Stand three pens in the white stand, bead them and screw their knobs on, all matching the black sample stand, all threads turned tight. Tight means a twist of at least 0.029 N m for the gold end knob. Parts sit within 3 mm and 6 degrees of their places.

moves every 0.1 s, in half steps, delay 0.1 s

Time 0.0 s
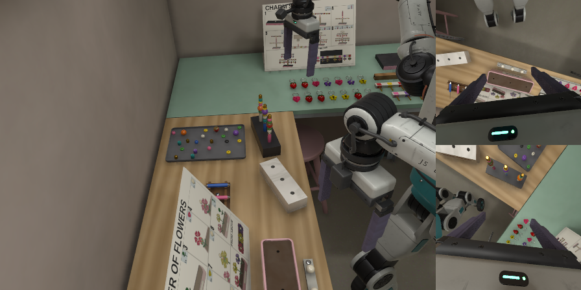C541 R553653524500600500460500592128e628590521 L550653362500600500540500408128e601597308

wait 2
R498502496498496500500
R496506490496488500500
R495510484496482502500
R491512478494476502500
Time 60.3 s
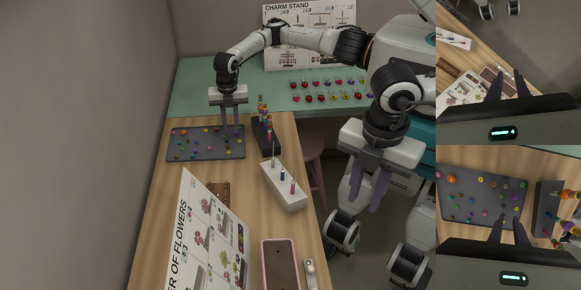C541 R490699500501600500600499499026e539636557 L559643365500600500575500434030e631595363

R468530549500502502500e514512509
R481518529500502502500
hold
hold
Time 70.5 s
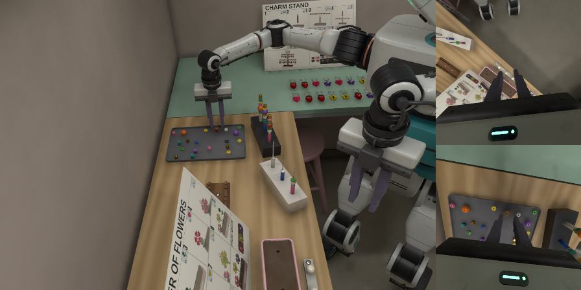C541 R478704516501600499600499498029e540637558 L558643365500600500575500434030e631595363

hold
hold
hold
hold
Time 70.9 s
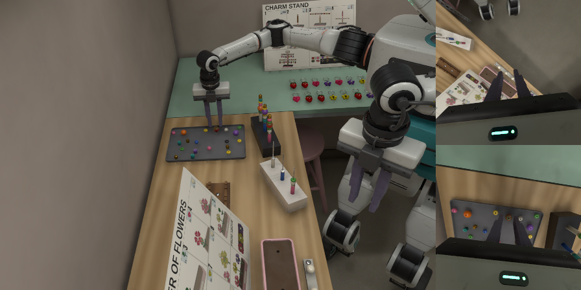C541 R477705518500600500600500497029e541637558 L559643365500600500576500434030e631595363

hold
hold
R498500498
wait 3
R502516500
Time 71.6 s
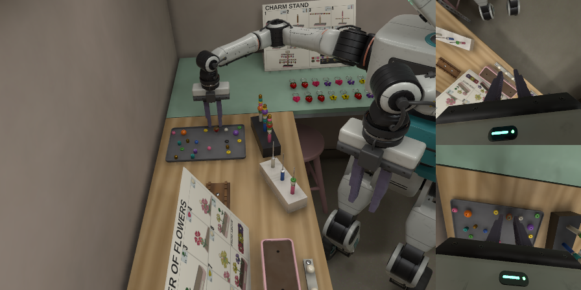C541 R477705517500600500600500497029e540637558 L559643365500600500575500434030e631595363

R502532498
R502534498
R502528500
R500516500
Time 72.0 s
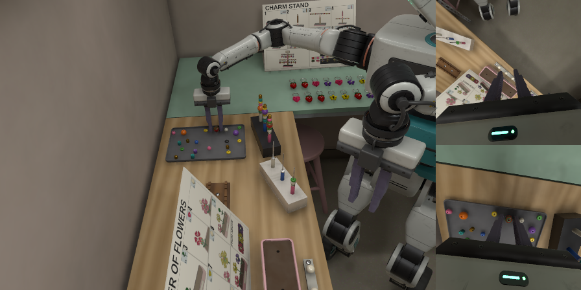C541 R477712517500600500600500497029e540637558 L558643365500600500575500434030e631595363

hold
R500500500
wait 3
R500500500500500500471
hold
hold
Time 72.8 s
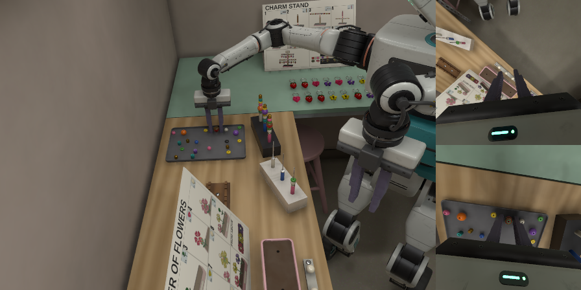C541 R477713517500600500600500497029e540637558 L559643365500600500576500434030e631595363

hold
hold
hold
R500488498e502506500
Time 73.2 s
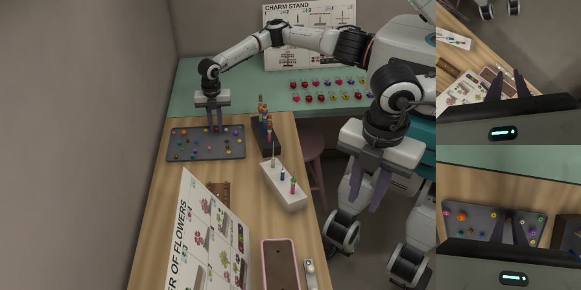C541 R477713517500600500600500497020e540637558 L559643365500600500576500434030e631595363

R502466498e502508500
R511448482e500502500
R530438455e496498498
R545440432e490494494
